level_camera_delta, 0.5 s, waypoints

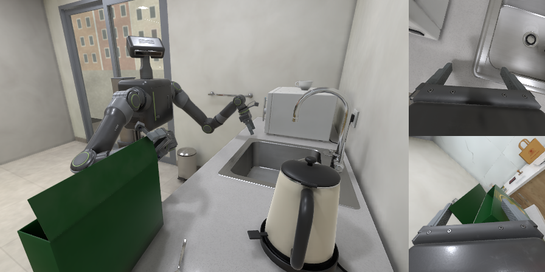R -171 196 449, -17 -21 -96, -71 70 -3, 110. L 308 371 1204, 43 89 -13, -30 0 -96, 110. Camera 1342, 0 32 95, 100 1 0

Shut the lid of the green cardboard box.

R480523494494492462500 L500500500500500500500
